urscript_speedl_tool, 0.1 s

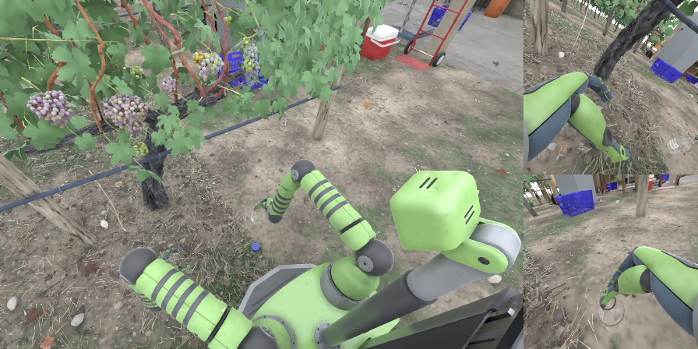R 59 1276 839, -54 79 30, 48 0 88, 3, tips 16 25 147, 15 51 144, 7 35 72. L -313 1210 477, 53 53 67, 79 0 -62, 103, tips 15 18 143, 23 -99 143, 6 -100 144. Camera 1438, 5 76 65, 100 -6 0

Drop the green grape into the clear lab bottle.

speedl(in_tool([0.000, 0.000, 0.000, 0.00, 0.00, 0.00]), a=5) # right
rq_move(255) # right
set_thumb([0.000, 0.000, 0.000]) # right
set_index([0.000, 0.000, 0.000]) # right
set_middle([0.000, 0.000, 0.000]) # right
speedl(in_tool([0.000, 0.000, 0.000, 0.00, 0.00, 0.00]), a=5) # left
rq_move(33) # left
set_thumb([0.000, 0.000, 0.000]) # left
set_index([0.000, 0.000, 0.000]) # left
set_middle([0.000, 0.000, 0.000]) # left
